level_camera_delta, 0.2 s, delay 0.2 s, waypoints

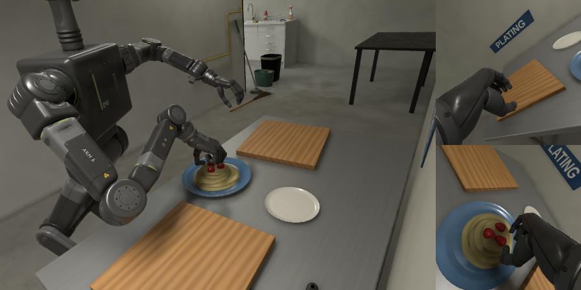R -66 504 793, 0 100 0, 100 0 4, 19, tips 17 23 107, 17 71 108, 6 43 74, -10 41 66, -21 39 60. L 38 403 1132, 36 91 -19, -81 41 43, 32, tips 15 -23 124, 21 -70 125, 4 -71 125, -13 -71 122, -28 -72 110. Base. Camera 579, -4 47 88, 100 8 0

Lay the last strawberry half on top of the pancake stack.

R516432435500500500509t499494500i499506499m500500500r500500499l500500499 L501501500500500500501t500500500i500500500m500500500r500500500l500500500 B500500500
